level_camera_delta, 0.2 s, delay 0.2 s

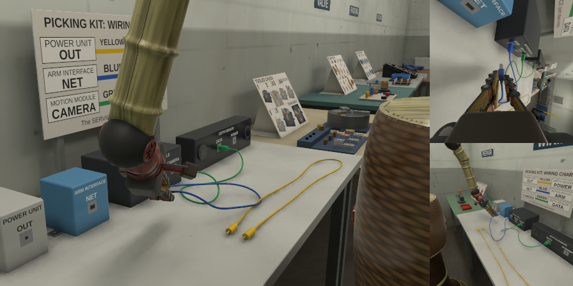R -107 317 815, 8 59 80, 11 -81 58, 13. Base. Camera 405, 0 25 97, 100 -1 0

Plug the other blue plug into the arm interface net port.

R427518456535508492487 B500500500
